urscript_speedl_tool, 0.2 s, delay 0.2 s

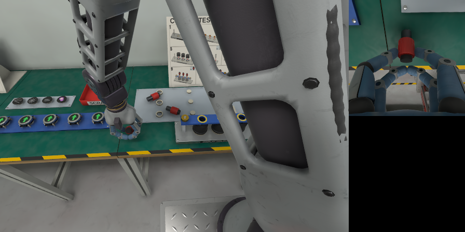R -169 491 319, 0 100 1, 100 0 7, 26, tips 19 -21 146, 18 21 146, -18 7 142, -18 -6 142. Base. Head -4 51. Camera 546, 0 78 63, 100 0 0

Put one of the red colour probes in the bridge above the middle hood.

speedl(in_tool([0.000, 0.103, -0.208, -0.16, -0.05, -0.41]), a=5)
rq_move(232)
set_thumb([0.000, 0.000, 0.000])
set_index([0.000, 0.000, 0.000])
set_middle([0.000, 0.000, 0.000])
set_ring([0.000, 0.000, 0.000])
set_base([0.000, 0.000, 0.00])
set_head([0.00, 0.00])
